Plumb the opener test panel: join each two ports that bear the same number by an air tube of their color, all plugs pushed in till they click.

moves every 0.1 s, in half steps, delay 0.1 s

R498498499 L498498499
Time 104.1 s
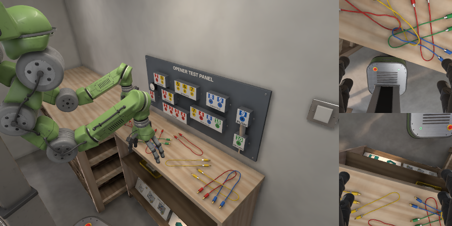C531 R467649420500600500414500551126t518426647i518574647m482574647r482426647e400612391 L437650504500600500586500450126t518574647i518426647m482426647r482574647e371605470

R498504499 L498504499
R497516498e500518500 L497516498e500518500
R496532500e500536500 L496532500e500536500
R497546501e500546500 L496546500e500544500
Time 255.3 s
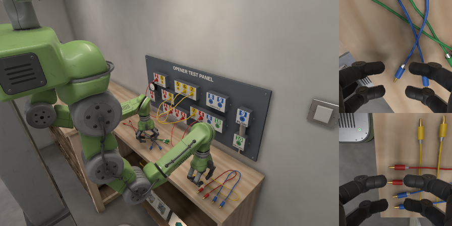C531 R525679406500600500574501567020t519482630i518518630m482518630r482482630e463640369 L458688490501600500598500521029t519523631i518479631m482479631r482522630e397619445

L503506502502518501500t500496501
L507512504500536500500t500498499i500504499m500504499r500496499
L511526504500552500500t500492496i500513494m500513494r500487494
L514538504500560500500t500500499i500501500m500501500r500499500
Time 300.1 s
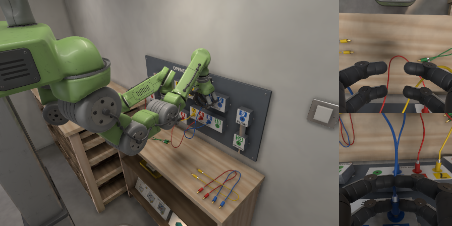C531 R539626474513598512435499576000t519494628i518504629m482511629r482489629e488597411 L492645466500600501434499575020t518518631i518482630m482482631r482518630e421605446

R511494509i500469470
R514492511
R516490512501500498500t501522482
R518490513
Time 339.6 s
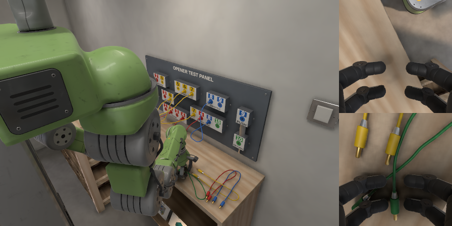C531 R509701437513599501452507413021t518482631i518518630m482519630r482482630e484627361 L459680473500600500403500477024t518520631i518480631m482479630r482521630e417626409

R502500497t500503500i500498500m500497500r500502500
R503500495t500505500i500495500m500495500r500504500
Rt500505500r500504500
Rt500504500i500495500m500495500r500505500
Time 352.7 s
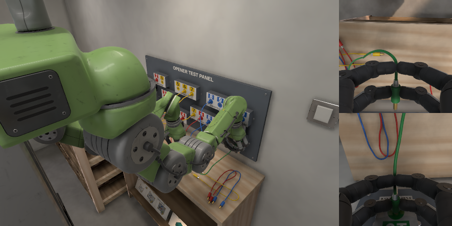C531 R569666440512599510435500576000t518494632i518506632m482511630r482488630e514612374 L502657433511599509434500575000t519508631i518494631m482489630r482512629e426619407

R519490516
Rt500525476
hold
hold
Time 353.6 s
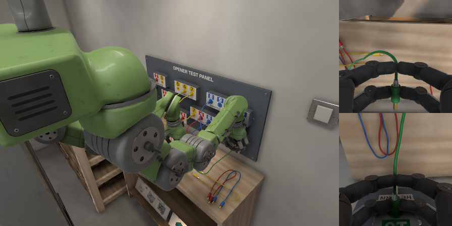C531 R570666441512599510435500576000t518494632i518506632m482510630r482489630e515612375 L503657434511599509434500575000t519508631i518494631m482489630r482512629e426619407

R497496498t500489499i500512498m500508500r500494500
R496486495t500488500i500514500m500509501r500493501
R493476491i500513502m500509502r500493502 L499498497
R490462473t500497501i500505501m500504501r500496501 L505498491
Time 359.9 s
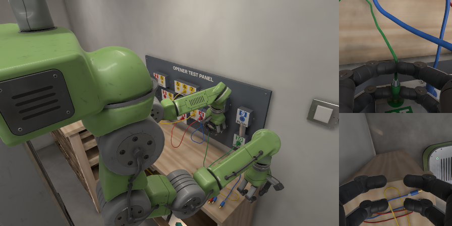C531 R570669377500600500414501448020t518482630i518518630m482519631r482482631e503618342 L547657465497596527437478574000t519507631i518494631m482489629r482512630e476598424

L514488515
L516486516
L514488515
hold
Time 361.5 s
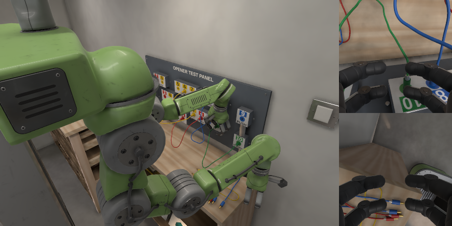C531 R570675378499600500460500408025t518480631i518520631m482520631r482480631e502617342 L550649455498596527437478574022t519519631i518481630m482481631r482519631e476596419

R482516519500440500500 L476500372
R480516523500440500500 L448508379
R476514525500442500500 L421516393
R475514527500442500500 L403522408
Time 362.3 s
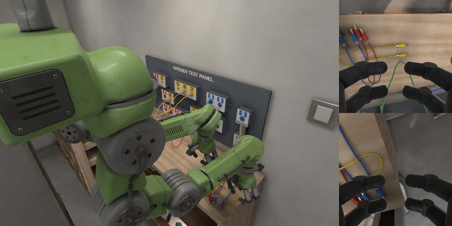C531 R562682387499600500548500412025t518480631i518520631m482520631r482480631e499618344 L523654412499596527437478575020t519518631i518482630m482482631r482518631e449612400

R476512525501452498500 L386546556
R477510524501458498500 L394542577498494503500
R476510521500466500500 L402538591496478502500
R477510519500476500500 L414534595493460500500
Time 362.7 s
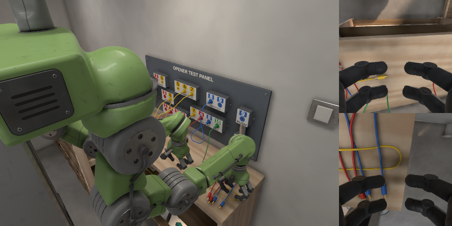C531 R557685393500600500577500436025t518480631i518520631m482520631r482480631e497618345 L499664421498597526436479574020t519518631i518482630m482482631r482518631e425620403

R481510517502486501500 L419530598489440498500
R484508516502494501500 L420526599489428496500
R487506513500496500500 L422522600490422494500
R490504508 L423518603491422492500
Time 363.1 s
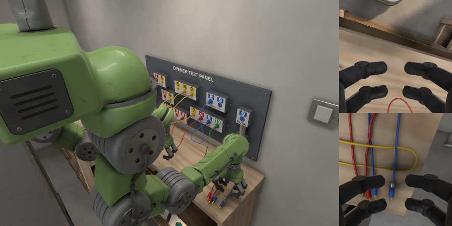C531 R553687397499600500584501446025t518480631i518520631m482520631r482480631e496618346 L481671442492598516411485544020t519518631i518482630m482482631r482518631e416624404

R492502505 L422516605492424490500
R492500505 L424516606494424490500
L428514602494424490500
L436512592497428489500
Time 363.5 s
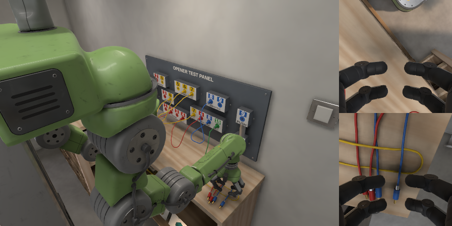C531 R552688398500600500585500447025t518480631i518520631m482520631r482480631e496619346 L466675464493600504401494490020t519518631i518482630m482482631r482518631e417627407

L453508568499444490500
L470502543501462494500
L484500519501482498500
hold
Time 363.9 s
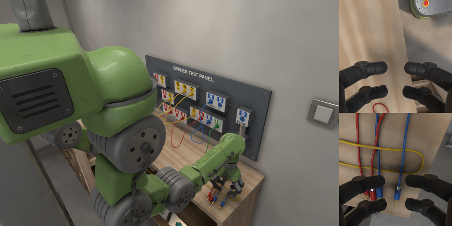C531 R551688399500600500585500447025t518480631i518520631m482520631r482480631e496619346 L457676478500600499412499453020t519518631i518482630m482482631r482518631e418629413

L498498499
Le497472494
Le497472494
Le497476494
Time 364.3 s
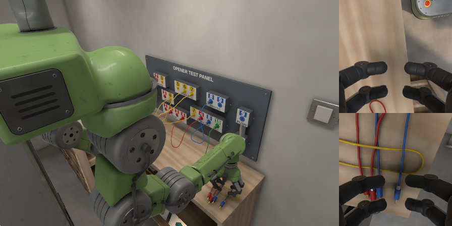C531 R551688399500600500585500447025t518480631i518520631m482520631r482480631e496619346 L455676479500600500414500448020t519518631i518482630m482482631r482518631e418628413

hold
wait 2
R499498497 L498500499501498498500
Le498478499
R499500497 L498498499500500500500
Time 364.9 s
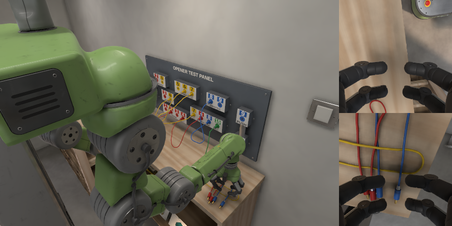C531 R551688399500600500585500447025t518480631i518520631m482520631r482480631e496619346 L455677479500600500415500448020t519518631i518482630m482482631r482518631e418628413

hold
hold
R499502495503506499500t500502499i500498499m500498499r500502499
R500510488505514496500t500505498i500494497m500493497r500507497
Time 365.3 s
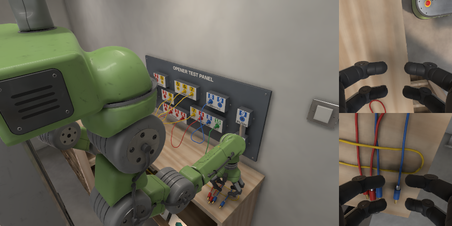C531 R552688398500600500585500447025t518480631i518520631m482520631r482480631e496619346 L455677479500600500415500448020t519518631i518482630m482482631r482518631e418626413

R500522481508520495500t500502499i500498499m500497499r500503499
R497532477509522493500t500504498i500494497m500493497r500506497 L499498497
R496538479505514496500t500498502i500502502m500502502r500498502
R497538485502506497500t500498502
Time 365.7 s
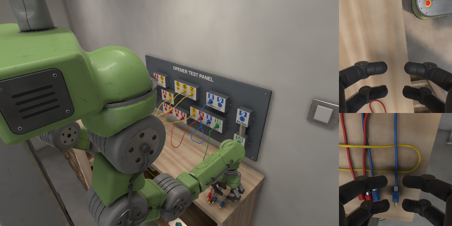C531 R552692395503600504577500436017t518483629i518516629m482516629r482484629e492622342 L455676479500600500415500448020t519518631i518482630m482482631r482518631e418626413

R500530493501502498500m500504502
R499520497
R502510497r500499500
R505504491
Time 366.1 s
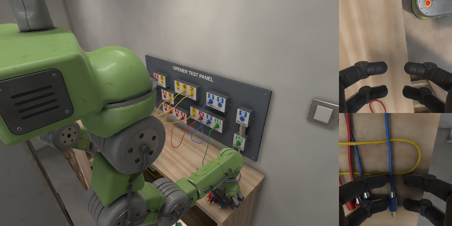C531 R552699393504600505575500434021t518481631i518518630m482518631r482482631e491624341 L455676479500600500415500448020t519518631i518482630m482482631r482518631e418626413

R506504490
R508508491
R510508492
R508506491
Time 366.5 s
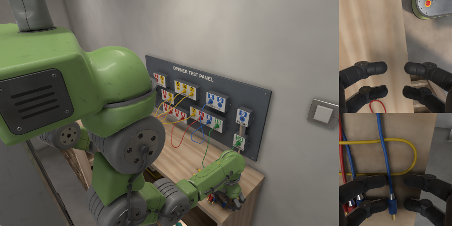C531 R553701392504600505575500434021t518481631i518518631m482518631r482482631e492625341 L455676479500600500415500448020t519518631i518482630m482482631r482518631e418626413

R504502493
Rt500501500
hold
hold
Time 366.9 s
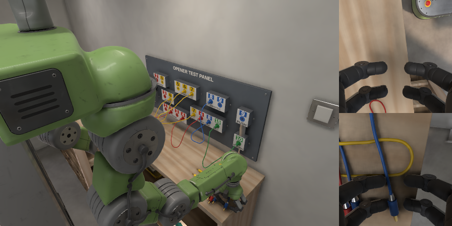C531 R554701391504600505575500434022t518481631i518518631m482518631r482482631e492625341 L455677479500600500415500448020t519518631i518482630m482482630r482518631e418626413

R498502499500492500500t500505500i500495500m500495500r500505500
R499502502500486500500
Ri500495500m500495500r500505500
Rt500503500i500495500m500495500r500505500
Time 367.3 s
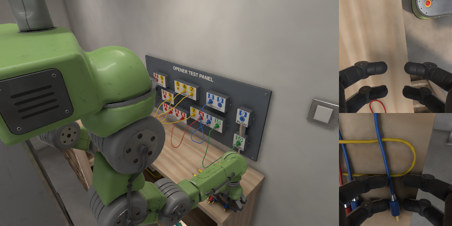C531 R554701391504600506578500438015t518484630i518515631m482515630r482485630e493625341 L455676479500600500415500448020t519518631i518482630m482482631r482518631e418626413

Rt500503500i500495500m500495500r500505500
Rt500499500i500497499m500501500r500499500
Rt500504498i500492496m500494497r500507497
R498502499t500507496i500487493m500487493r500513493
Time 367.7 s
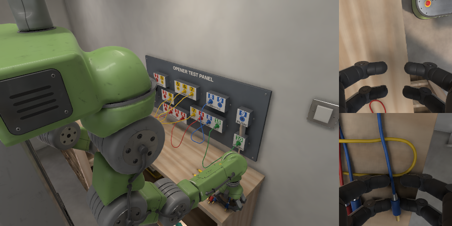C531 R554701391504600506579500439012t518486631i518514632m482513631r482487631e493625341 L455676479500600500415500448020t519518631i518482630m482482631r482518631e418626413

Rt500510494i500484490m500483490r500517490
Rt500508496i500488494m500483491r500516491
Ri500491495r500517491
Rt500507497
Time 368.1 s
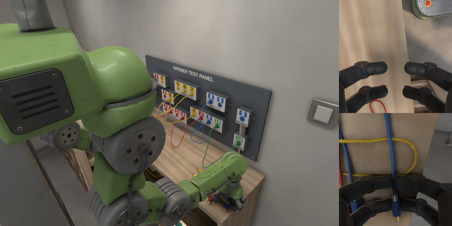C531 R554702391504600505579500439000t518490628i518505627m482511630r482488630e493625341 L455677479500600500415500448020t519518631i518482630m482482631r482518631e418626413

Ri500490494m500483491
Rt500507496r500518491
Rt500508496m500482491
Rm500482490r500518490
Ri500489494
Rt500508495m500481490r500519490
Ri500488493
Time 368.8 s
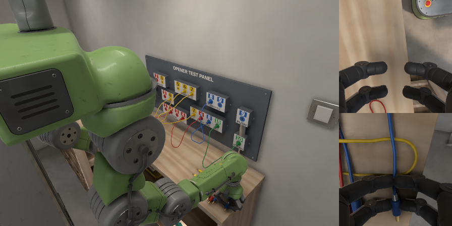C531 R554701391504600505579500439000t519491630i518505628m482511631r482489631e493625341 L455676479500600500415500448020t519518631i518482630m482482631r482518631e418626413

R499490497
R501474498500506500500
R509448501499530502500m500481489
R514424504498558503500
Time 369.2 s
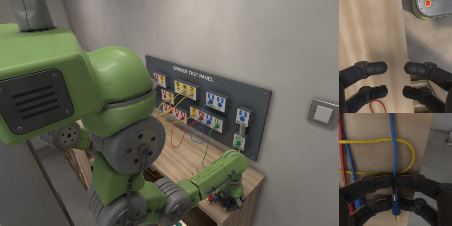C531 R555698391504600505576500435000t519491630i518505629m482511631r482488632e492624341 L455676479500600500415500448020t519518631i518482630m482482631r482518631e418626413

R522402506496580502500
R527386509496594502500
R527378509498602503500
R524378510500604504500
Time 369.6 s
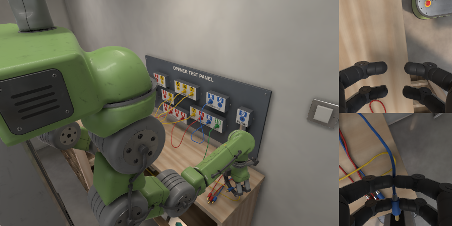C531 R560676393504600501524500403000t519491630i518505629m482511631r482488632e496619344 L455676479500600500415500448020t519518631i518482630m482482631r482518631e418626413

R522376510506604501500
R520374509514602496500
R517376510524602491500
R515378514532602484500
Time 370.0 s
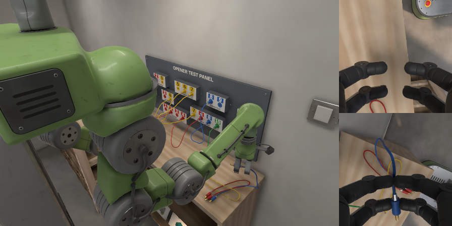C531 R565649395507600506450509414000t519491630i518505629m482511631r482488632e502611347 L455677479500600500415500448020t519518631i518482630m482482631r482518631e418626413

R521380524539600486500
R527382532543598490500
R523384532546596497500
R513384526549596503500
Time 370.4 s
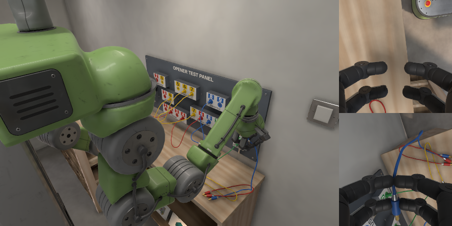C531 R570623401527593523408532477000t519491630i518505629m482511631r482488632e503611348 L455676479500600500415500448020t519518631i518482630m482482631r482518631e418626413

R502386520554592506500
R496386519559588509500
R496386519565584513500
R498386522568582515500
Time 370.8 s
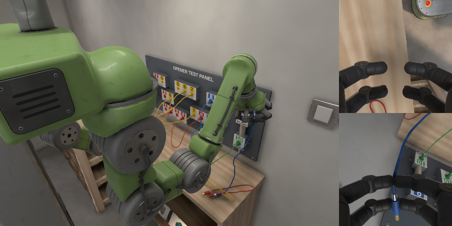C531 R571598407543582537417520552000t519491630i518505629m482511631r482488632e508608353 L455676479500600500415500448020t519518631i518482630m482482631r482518631e418626413

R498396522562580525500
R496410519553576536500
R496432511542562534500
R494454506531546525500
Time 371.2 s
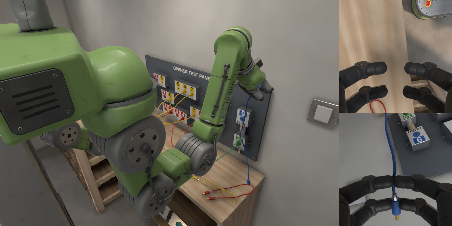C531 R571579411551574543455480587000t519491630i518505629m482511631r482488632e513600361 L455676479500600500415500448020t519518631i518482630m482482631r482518631e418626413

R495476501517524515500
R497492498507508504500
Re480484479 Le500490500
Re477482480
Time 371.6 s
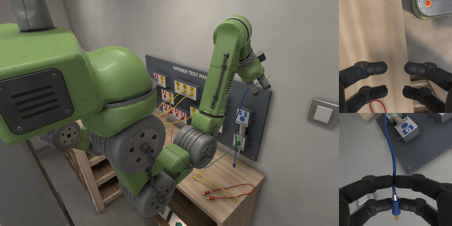C531 R571573412551574543479463590000t519491630i518505629m482511631r482488632e513594362 L455676479500600500415500448020t519518631i518482630m482482631r482518631e418626413

hold
hold
hold
hold
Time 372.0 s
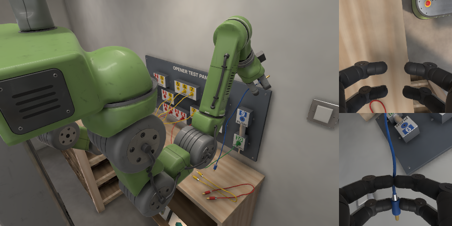C531 R571573412551574543478463590000t519491630i518505629m482511631r482488632e513595362 L455676479500600500415500448020t519518631i518482630m482482631r482518631e418625413

hold
hold
hold
hold
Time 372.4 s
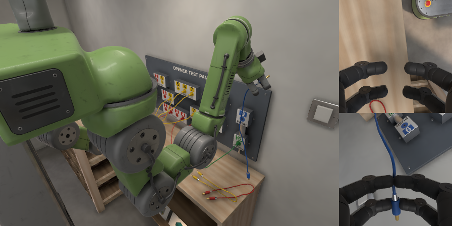C531 R571573412551574543478463590000t519491630i518505629m482511631r482488632e513595362 L455676479500600500415500448020t519518631i518482630m482482631r482518631e418625413

hold
hold
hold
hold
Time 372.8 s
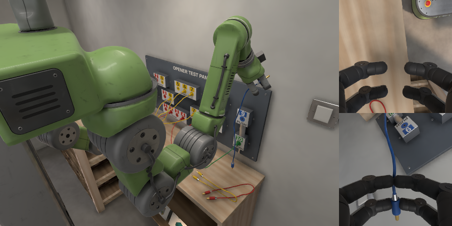C531 R571573412551574543478463590000t519491630i518505629m482511631r482488632e513595362 L455676479500600500415500448020t519518631i518482630m482482631r482518631e418625413

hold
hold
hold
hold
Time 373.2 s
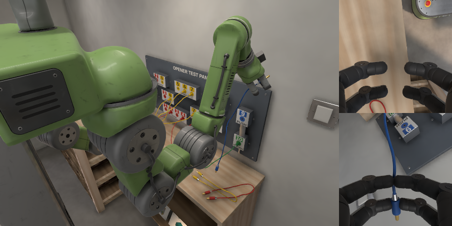C531 R571573412551574543478463590000t519491630i518505629m482511631r482488632e513595362 L455676479500600500415500448020t519518631i518482630m482482631r482518631e418625413

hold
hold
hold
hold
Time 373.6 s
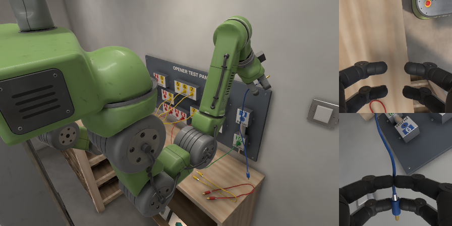C531 R571573412551574543478463590000t519491630i518505629m482511631r482488632e513595362 L455676479500600500415500448020t519518631i518482630m482482631r482518631e418625413

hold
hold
Rr500520488
hold
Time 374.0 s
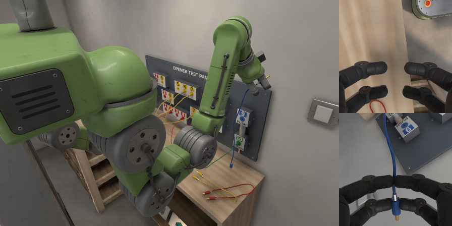C531 R571573412551574543478463590000t519491630i518505629m482511631r482488632e513595362 L455676479500600500415500448020t519518631i518482630m482482630r482518631e418625413

Ri500488492
hold
hold
hold
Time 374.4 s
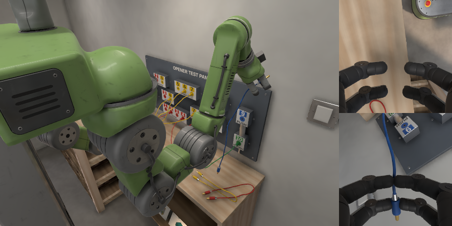C531 R571573412551574543478463590000t519491630i518505629m482511631r482488632e513595362 L455676479500600500415500448020t519518631i518482630m482482631r482518631e418625413

hold
hold
hold
hold
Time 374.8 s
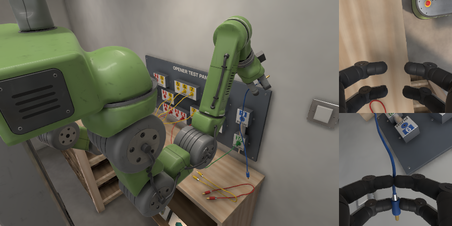C531 R571573412551574543478463590000t519491630i518505629m482511631r482488632e513595362 L455676479500600500415500448020t519518631i518482630m482482631r482518631e418625413

hold
hold
hold
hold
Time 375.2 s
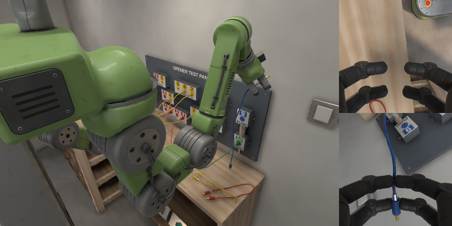C531 R571573412551574543478463590000t519491630i518505629m482511631r482488632e513595362 L455676479500600500415500448020t519518631i518482630m482482631r482518631e418625413

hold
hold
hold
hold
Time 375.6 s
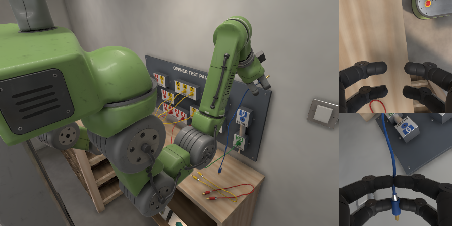C531 R571573412551574543478463590000t519491630i518505629m482511631r482488632e513595362 L455676479500600500415500448020t519518631i518482630m482482631r482518631e418625413

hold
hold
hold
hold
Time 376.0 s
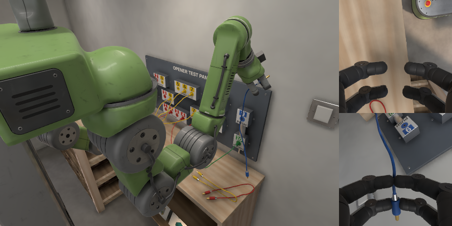C531 R571573412551574543478463590000t519491630i518505629m482511631r482488632e513595362 L455676479500600500415500448020t519518631i518482630m482482631r482518631e418625413

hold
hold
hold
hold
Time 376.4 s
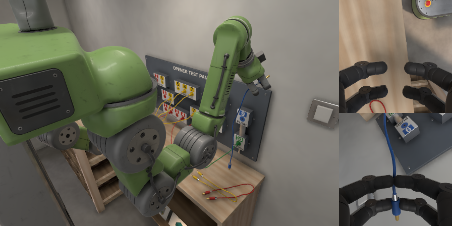C531 R571573412551574543478463590000t519491630i518505629m482511631r482488632e513595362 L455676479500600500415500448020t519518631i518482630m482482630r482518631e418625413

R478498506503498502500 Lt500502500i500498500m500497500r500503500
R458498517504496505500
R448496530506496506500 Lm500498500r500502500
R447496538508496507500
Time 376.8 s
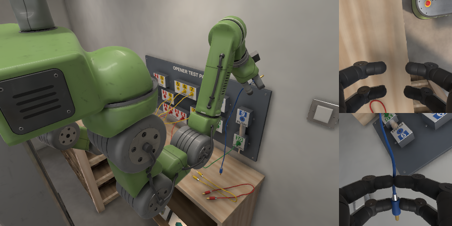C531 R565573415549574545478460589000t519491630i518505629m482511631r482488632e511595362 L455676479500600500415500448024t519520631i518480630m482480631r482520631e418625413

R449498544507496509500
R446498545507496509500
R432498553510494511500
R412496562511494513500
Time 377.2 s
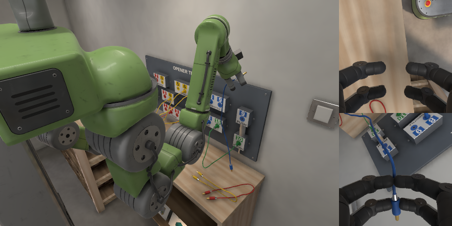C531 R553573426543574551478454586000t519491630i518505629m482511631r482488632e506594365 L455677479500600500415500448024t519520631i518480631m482480631r482520631e418625413

R393496567511492516500
R381496567512490519500
R373496562511490520500
R372498555509492519500
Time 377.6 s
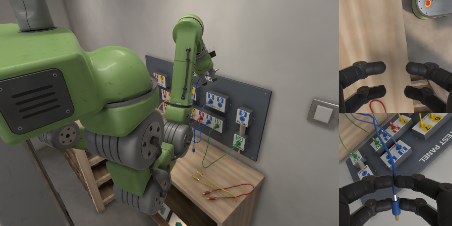C531 R530572441531575559479445581000t519491630i518505629m482511631r482488632e497594371 L455676479500600500415500448024t519520631i518480631m482480631r482520631e418625413

R395514547509492517500
R426536542505494515500
R448568541499496513500
R456594544493496512500
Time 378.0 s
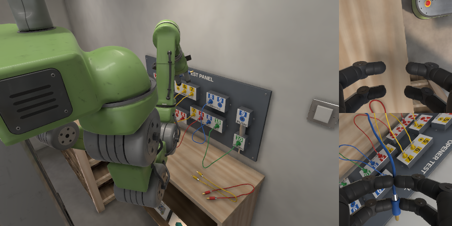C531 R509578452519575563483439578000t519491630i518505629m482511631r482488632e489597377 L455676479500600500415500448024t519520631i518480631m482480631r482520631e418625413

R461610539481498512500
R468616527471500513500
R498618487470506512500
R534622443469512509500
